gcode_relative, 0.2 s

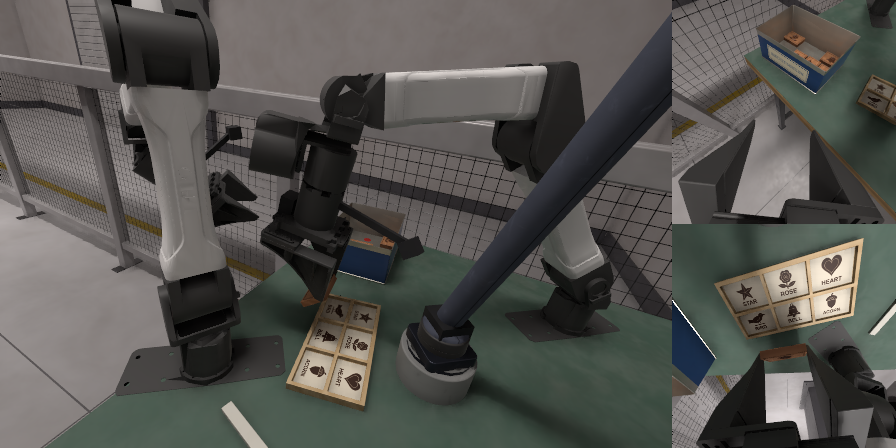R 103 137 87, 10 16 -98, -87 49 -1, 55. L 329 246 116, 13 -74 -66, -99 -4 -16, 71. Camera -254 232 358, 87 -24 -43, -22 -97 10

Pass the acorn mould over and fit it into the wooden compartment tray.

T1 G91 G1 X-41.6 Y1.3 Z9.9 A-0.7 B1.4 C-1.0 S54.3
